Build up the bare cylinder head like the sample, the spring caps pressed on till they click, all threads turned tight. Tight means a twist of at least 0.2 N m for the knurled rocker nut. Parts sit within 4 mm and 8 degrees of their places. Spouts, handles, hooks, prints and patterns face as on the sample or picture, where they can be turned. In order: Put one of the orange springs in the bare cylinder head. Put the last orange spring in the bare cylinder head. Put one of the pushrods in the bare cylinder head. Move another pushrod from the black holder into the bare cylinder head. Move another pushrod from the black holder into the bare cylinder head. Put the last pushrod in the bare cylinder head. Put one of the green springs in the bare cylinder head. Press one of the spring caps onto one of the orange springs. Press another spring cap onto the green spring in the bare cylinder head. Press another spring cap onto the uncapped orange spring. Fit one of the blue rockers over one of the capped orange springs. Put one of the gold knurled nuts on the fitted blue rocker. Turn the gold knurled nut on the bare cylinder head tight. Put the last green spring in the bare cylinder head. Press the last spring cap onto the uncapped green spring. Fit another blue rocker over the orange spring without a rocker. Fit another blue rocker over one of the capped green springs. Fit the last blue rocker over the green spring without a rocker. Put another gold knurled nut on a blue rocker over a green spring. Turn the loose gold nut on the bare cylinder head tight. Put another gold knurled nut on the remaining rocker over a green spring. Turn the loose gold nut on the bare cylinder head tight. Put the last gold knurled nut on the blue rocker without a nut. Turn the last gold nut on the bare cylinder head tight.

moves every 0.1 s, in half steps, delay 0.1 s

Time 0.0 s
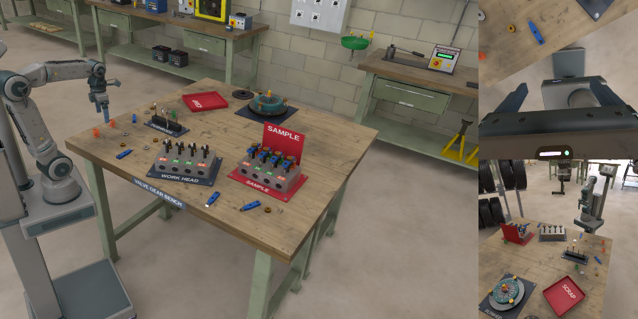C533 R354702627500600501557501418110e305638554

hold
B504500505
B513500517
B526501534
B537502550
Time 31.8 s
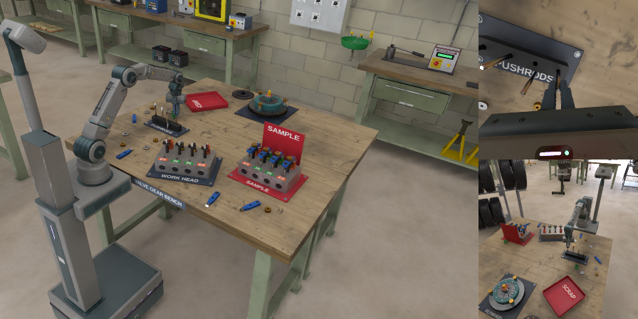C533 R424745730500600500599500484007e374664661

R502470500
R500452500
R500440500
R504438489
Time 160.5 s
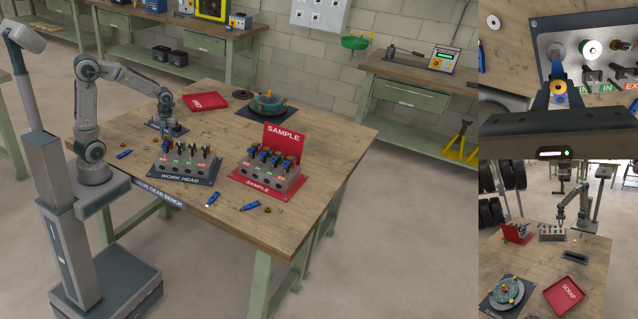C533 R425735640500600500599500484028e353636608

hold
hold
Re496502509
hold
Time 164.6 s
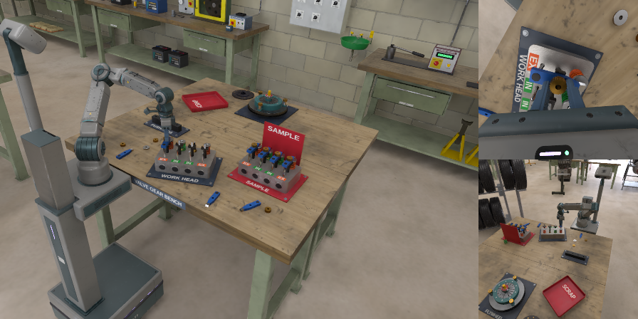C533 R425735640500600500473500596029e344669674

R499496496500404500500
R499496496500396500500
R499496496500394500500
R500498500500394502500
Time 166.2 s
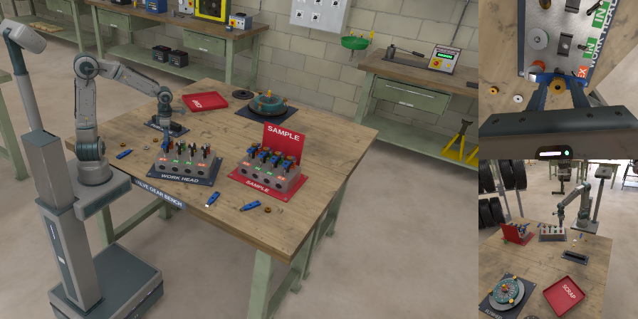C533 R425734640500600500531499405040e350637613

R500500500500396502500
R500500500500396502500
R500500500500394502500
R500500500500394502500
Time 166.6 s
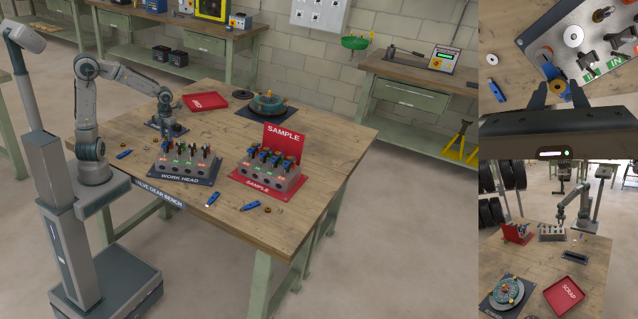C533 R425734640500600500584500446040e351637612

R500500500502396500500
R500500500502396500500
R500500500500394502500
R500500500500394502500
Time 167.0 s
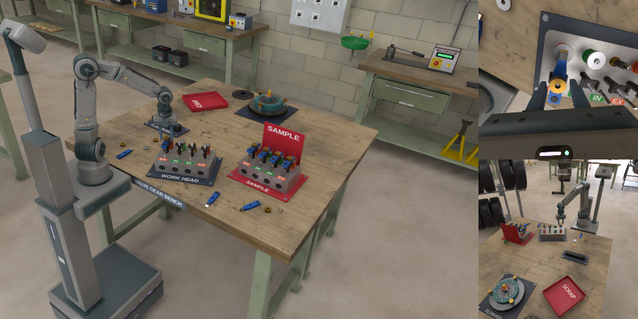C533 R425734640500600500597500522040e352636610

R500500500500394500500
R500500498500396500500
R500502500500396500500
R500502502500394502500
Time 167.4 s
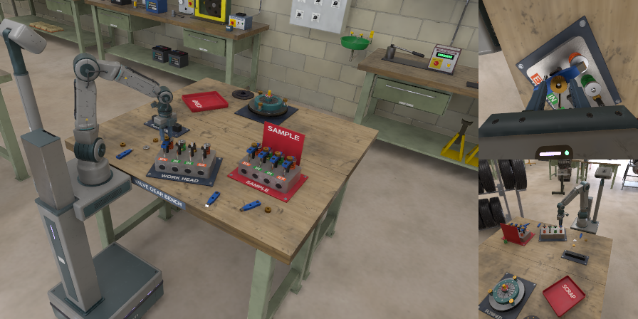C533 R425734639500600500552500585040e352636610

R500502500500400502500
R500500500502430500500
R500500500502462500500
R500500500500478500500
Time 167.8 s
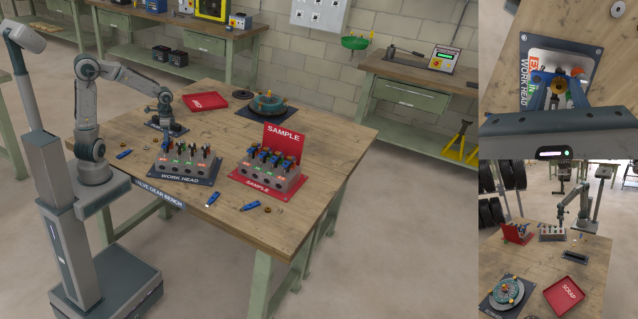C533 R425735640500600500486500599040e352636610

R500502500500486500500
R500500500500492500500
hold
hold
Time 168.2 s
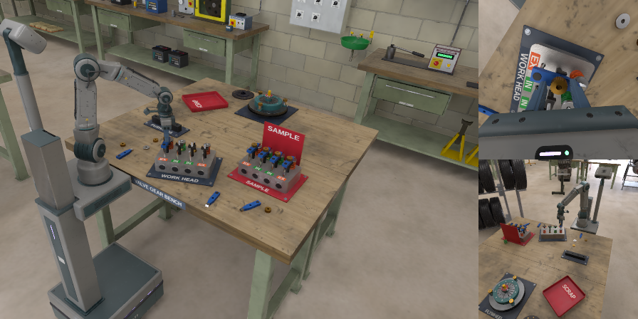C533 R425735640500600500474500597040e352636610

R500500502500502500486
R500500502500506500500
R502500500498526500500
R502500500498552500500
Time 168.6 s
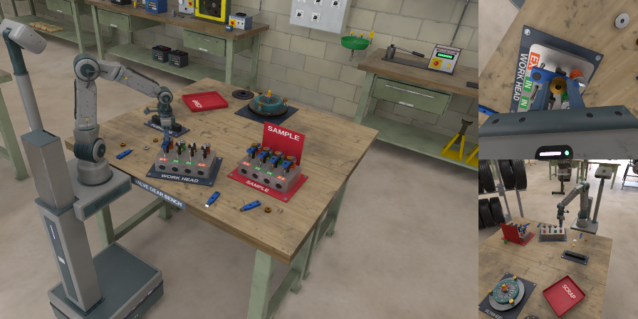C533 R425735640500600500475500597029e352636610

R502500500500578500500
R500500500500476500500
hold
hold
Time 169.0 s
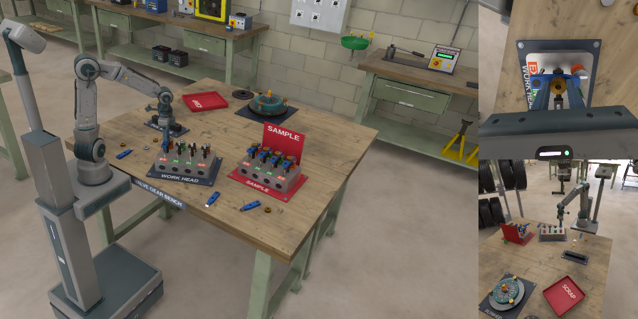C533 R425735640499600500494500600029e352637610

hold
hold
R500500500500504500490
R500500500500508498490
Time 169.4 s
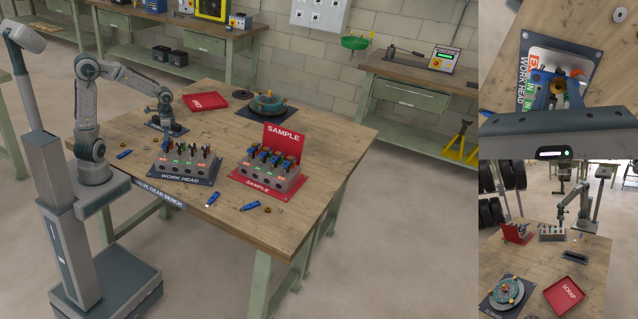C533 R425735640500600500484500599028e352637610

R500500500500514498490
R500500500500516500500
R500500500500512500500
hold
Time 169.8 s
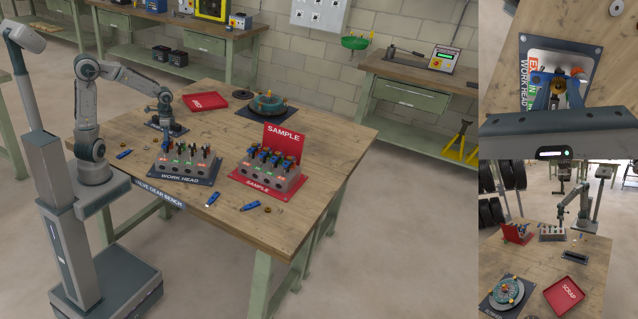C533 R425735640500600500493500600028e352637610

hold
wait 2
R500500500500512500500
R500500500500522498500
R500500500500516498500
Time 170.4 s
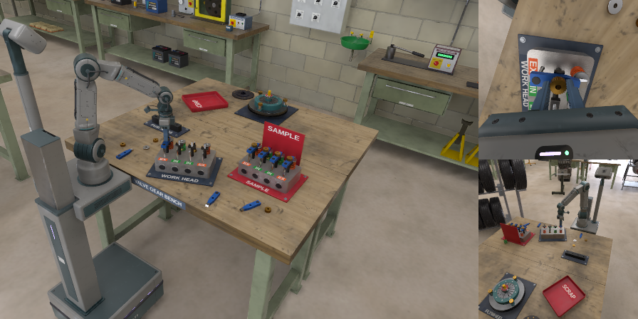C533 R425735640500600500498500600028e352637610

R500500500500506500500
hold
hold
R500500500500512500500
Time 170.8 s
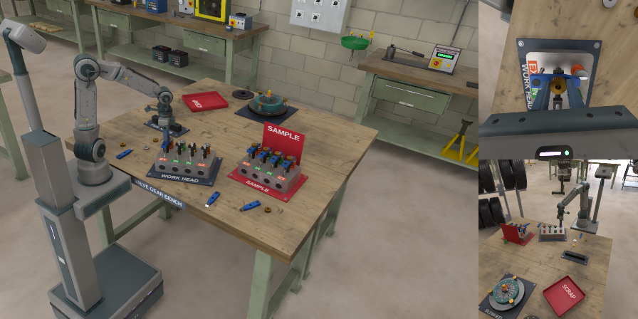C533 R425735640500600500505500600028e352636610

R500500500500522500500
R500500500500516500500
R500500500500506500500
hold
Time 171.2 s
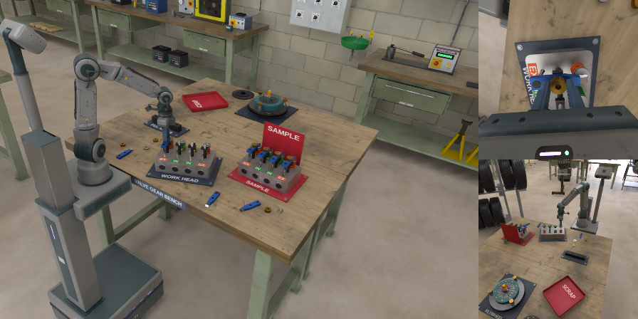C533 R425735640500600500515500599028e352636610

hold
R502500500500484500511
R502498498500466500500
R502500498500460500500
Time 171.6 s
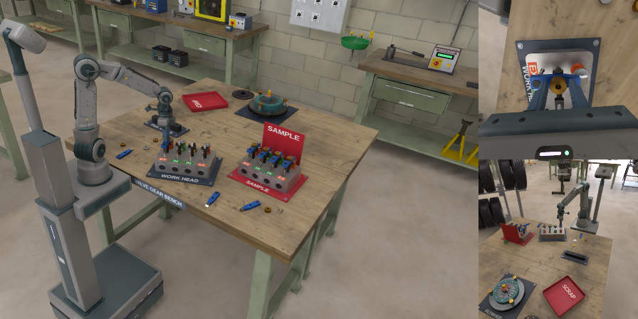C533 R425735640500600500508500600039e352636610

R500500500500468500487
R498500500500504500500
R500500500500542500500
R500500498500570500500
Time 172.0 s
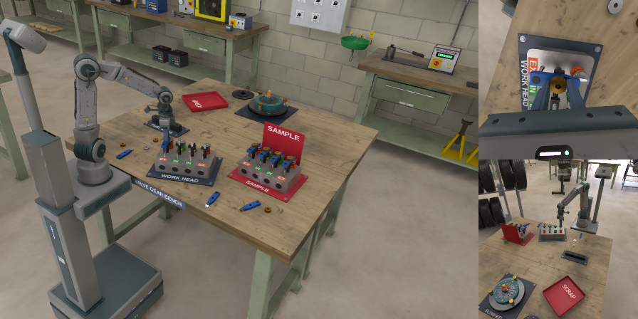C533 R425735640500600500499500600029e352636609

R500500498500586498500
R500500498500592498496
R500500498500592500500
R500500500500592500500
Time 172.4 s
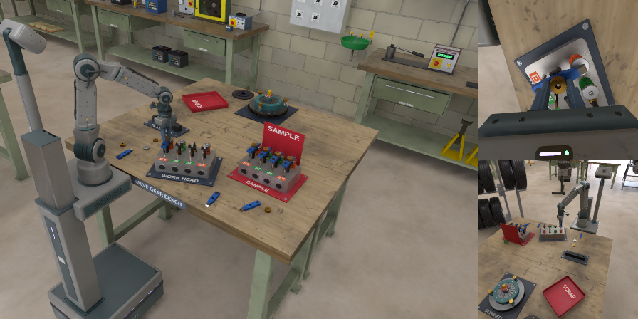C533 R425735640501600500559500581029e352636609

R500500500498590500500
R500500500498578500500
R500500500500562500500
R502500500500536500500
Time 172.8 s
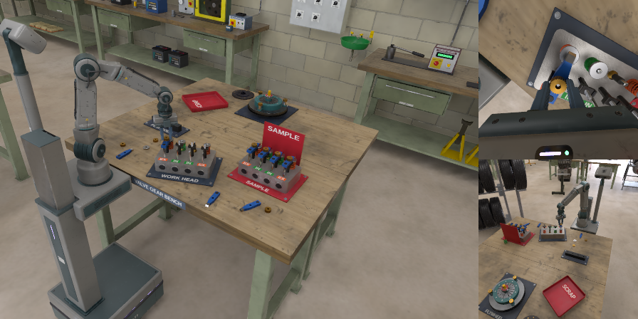C533 R425735640500600500595500531029e352637610

hold
hold
R502500500500474500510
R502498500500448500500
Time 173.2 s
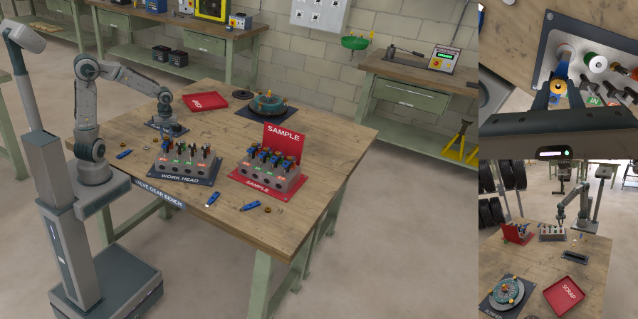C533 R425735640500600500597500523029e352637610

R500498500500430500500
R498498500500420500500
R500500500500416500500
R502500500500416500500
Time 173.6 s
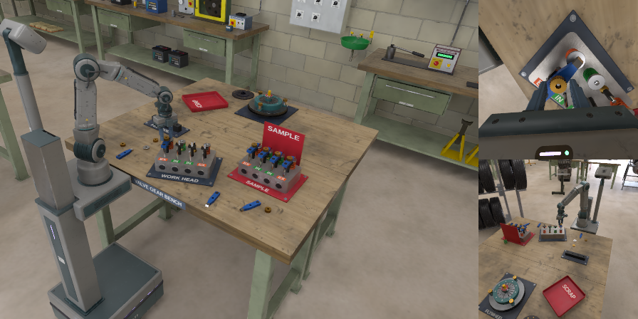C533 R425734640500600500571500570039e352636609

R500500500500416502500
R500500500500416502500
R500502500500424500500
R500502500500444500487
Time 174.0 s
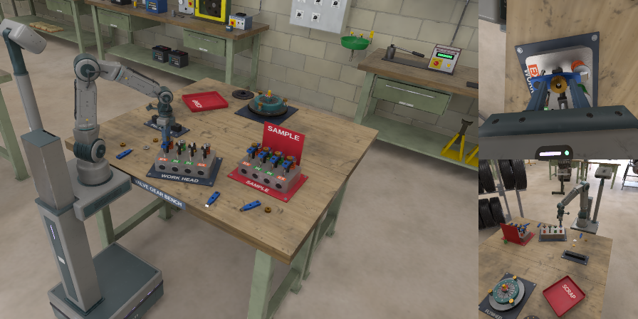C533 R425734640500600500516500599039e352636609

R500502500500490500500
R500500498500540500500
R500500498500576500500
R500500498500596500497
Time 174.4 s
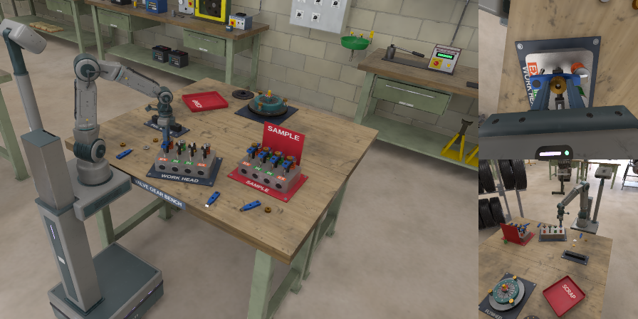C533 R425735640500600500521500598028e352636609

R500500498500604498500
R500500498500606498500e498500509
R500500500500606498500
R500500500498606498500
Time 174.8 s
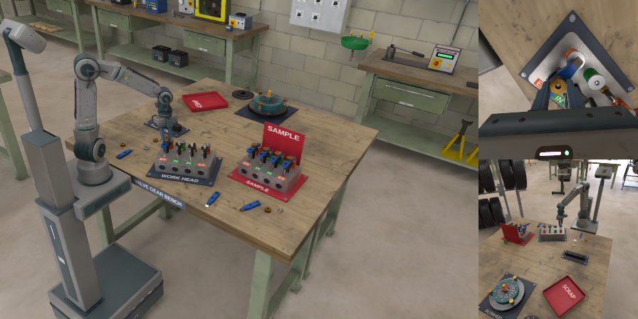C533 R425735640500600500583500556028e352636610

R502500500500606498500
R502500500500604498500
R502500500500604498500
R502500500500606498500
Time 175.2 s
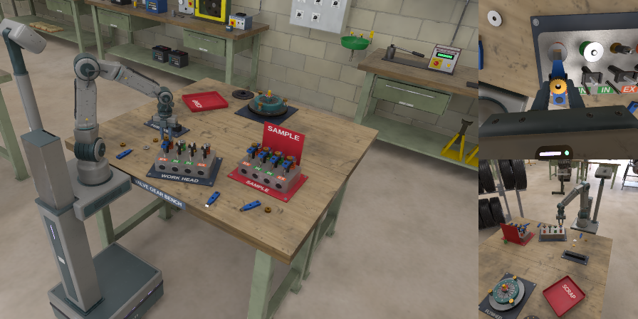C533 R425735640500600500598500480028e352636611

R502500500498606498500
R502500500498604498500
R502500500500604498500
R504500499500606498500
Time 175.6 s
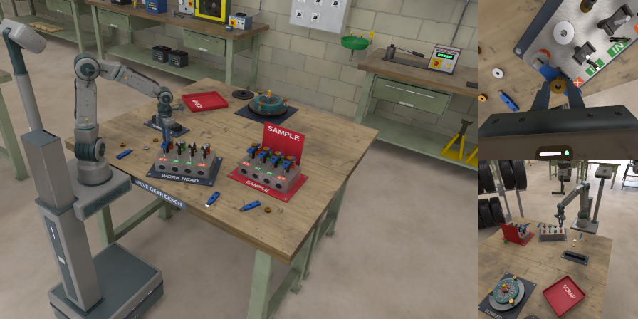C533 R424735640499600500554500416028e352636612

R504500499498606498500
R504500497498604498500
R504500497498604498500
R504500497498606498500
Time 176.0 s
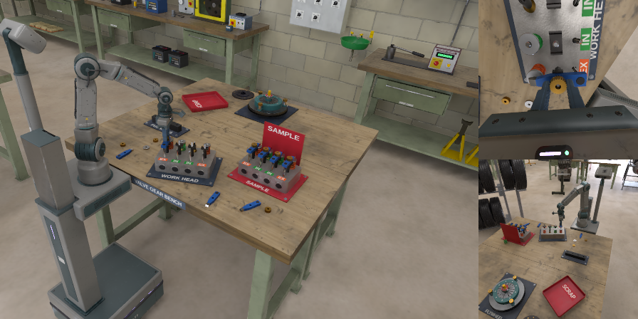C533 R424735640499600501478501402028e352636612

R504500497498606498500e494502511
R504500497496606499500
R504500497496604499500
R504500497498604498500
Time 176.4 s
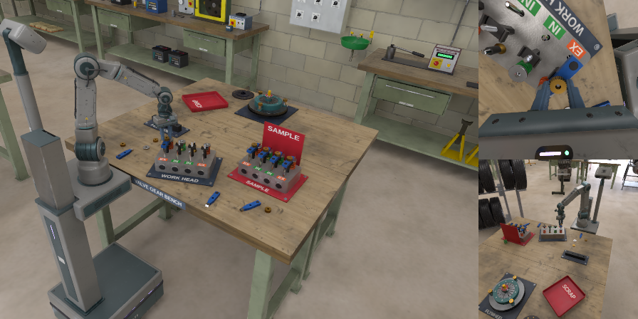C533 R425735640499600501415500448028e351637614

R503500495498606498500
R501500496498606498500e487504537
R501500496498604498500
R501500496498602498500
